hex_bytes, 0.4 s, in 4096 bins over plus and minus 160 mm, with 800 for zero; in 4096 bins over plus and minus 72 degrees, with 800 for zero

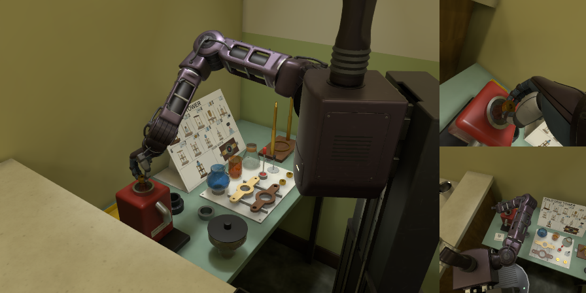R -229 612 882, 1 100 -1, -79 1 62, 18, tips 14 24 104, 20 55 105, 5 53 105, -8 33 51, -17 33 46. Base. Camera 860, 0 50 87, 100 0 0

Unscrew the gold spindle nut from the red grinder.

7F47FB7FF8097EE325F7E8008008008008008008008008008017FF7F1800800800800800800
